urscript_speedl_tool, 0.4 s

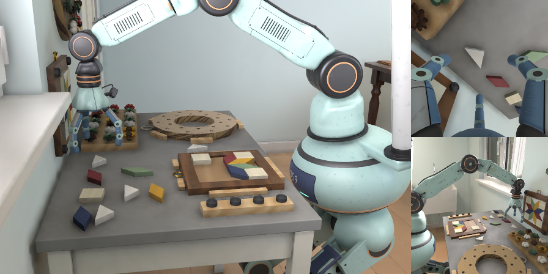R -294 370 1061, 0 100 0, 51 0 -86, 114, tips 0 -66 147, 56 32 147, -56 33 147. Base. Camera 443, 0 32 95, 100 -1 0

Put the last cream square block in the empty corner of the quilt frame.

speedl(in_tool([0.006, 0.110, 0.001, 0.01, 0.01, 0.33]), a=5)
rq_move(101)
set_thumb([0.000, 0.020, 0.000])
set_index([-0.028, -0.016, 0.000])
set_middle([0.029, -0.017, 0.000])
set_base([0.000, 0.000, 0.000])
